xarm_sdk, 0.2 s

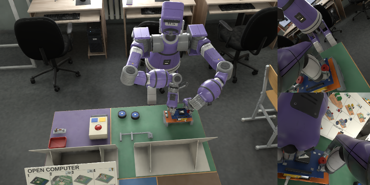R 452 -22 80, 0 0 -100, 96 -29 0, 9, tips 14 30 125, 16 63 125, 7 44 63, -10 43 56. L 452 82 80, 0 0 -100, 99 14 0, 10, tips 16 -30 124, 15 -64 126, 7 -45 63, -10 -43 56. Base. Camera 1549 -324 1363, -71 5 -70, 8 100 -1
right.set_servo_cartesian([452.3, -21.8, 80.2, 179.9, 0.1, 73.4])
right.set_gripper_position(81)
right.move_thumb(13.6, 29.8, 124.5)
right.move_index(15.5, 63.5, 125.1)
right.move_middle(6.8, 44.5, 63.1)
right.move_ring(-10.3, 42.8, 56.1)
left.set_servo_cartesian([452.5, 82.4, 79.5, -179.9, 0.2, 97.9])
left.set_gripper_position(86)
left.move_thumb(15.8, -29.5, 124.1)
left.move_index(15.5, -63.8, 125.7)
left.move_middle(6.5, -44.7, 62.8)
left.move_ring(-9.8, -42.6, 56.0)
base.move(0.0, 0.0, 0.0)

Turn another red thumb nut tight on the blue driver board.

right.set_servo_cartesian([452.3, -21.8, 80.2, 179.9, 0.1, 94.9])
right.set_gripper_position(94)
right.move_thumb(14.2, 29.5, 124.3)
right.move_index(16.5, 65.5, 125.1)
right.move_middle(6.8, 44.6, 63.1)
right.move_ring(-10.3, 42.8, 56.0)
left.set_servo_cartesian([452.5, 82.4, 79.5, -179.9, 0.2, 119.4])
left.set_gripper_position(102)
left.move_thumb(16.8, -27.6, 124.1)
left.move_index(15.2, -64.0, 125.5)
left.move_middle(6.5, -44.8, 62.7)
left.move_ring(-9.8, -42.6, 55.9)
